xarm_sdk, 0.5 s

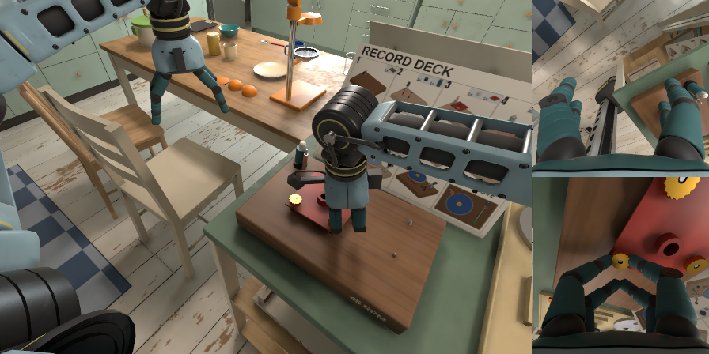R 444 33 84, 7 -20 -98, 94 34 0, 18, tips 19 -17 131, 19 17 131, -19 5 127, -19 -7 127. L 468 380 214, -1 1 -100, 71 -70 -1, 112, tips 19 66 131, 19 -66 131, -19 -66 131, -19 66 131. Base. Camera 126 38 490, 62 31 -72, 45 -89 0
right.set_servo_cartesian([444.2, 32.7, 83.9, -179.9, 12.0, 109.9])
right.set_gripper_position(133)
right.move_thumb(18.7, -16.6, 130.7)
right.move_index(18.6, 17.1, 130.9)
right.move_middle(-18.6, 5.2, 126.9)
right.move_ring(-18.6, -6.8, 127.1)
left.set_servo_cartesian([468.2, 379.7, 214.3, -179.6, 0.0, 45.3])
left.set_gripper_position(850)
left.move_thumb(18.6, 66.1, 131.0)
left.move_index(18.6, -66.1, 131.0)
left.move_middle(-18.6, -66.1, 131.0)
left.move_ring(-18.6, 66.1, 131.0)
base.move(0.0, 0.0, 0.0)

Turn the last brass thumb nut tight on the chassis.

right.set_servo_cartesian([425.5, 37.2, 84.1, -179.9, 12.2, 42.2])
right.set_gripper_position(21)
right.move_thumb(18.8, -4.0, 126.2)
right.move_index(18.6, -1.3, 123.5)
right.move_middle(-18.6, -1.6, 123.5)
right.move_ring(-18.6, -1.3, 124.6)
left.set_servo_cartesian([468.3, 379.7, 214.2, -179.6, 0.0, 45.3])
left.move_index(18.6, -66.2, 131.0)
